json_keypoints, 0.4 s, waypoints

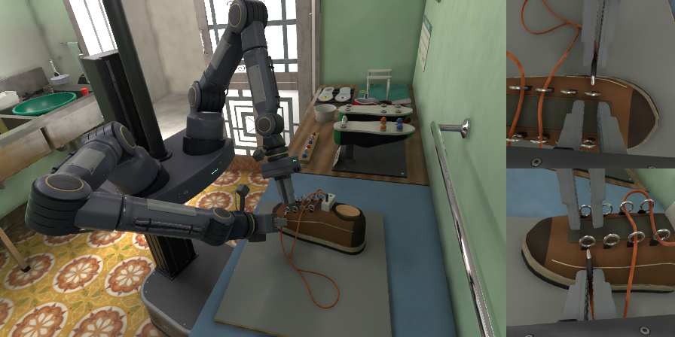R 504 -31 78, 23 83 -51, 90 2 43, 5. L 489 36 106, 41 -32 -85, -90 -3 -43, 14. Base. Camera 877 -568 672, -54 65 -53, 80 58 -11
{"right": {"points": [476.8, -130.3, 138.6, 492.7, -30.8, 72.3, 515.4, -30.3, 83.2]}, "left": {"points": [439.5, 75.1, 207.8, 474.1, 35.8, 98.5, 504.6, 36.7, 113.1]}, "base": [0.0, 0.0, 0.000]}

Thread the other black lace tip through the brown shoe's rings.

{"right": {"points": [474.5, -114.7, 144.0, 492.8, -15.9, 77.6, 510.8, -15.4, 86.3]}, "left": {"points": [441.3, 72.6, 204.2, 475.8, 33.3, 94.9, 506.3, 34.2, 109.4]}, "base": [0.1, 0.2, 0.000]}
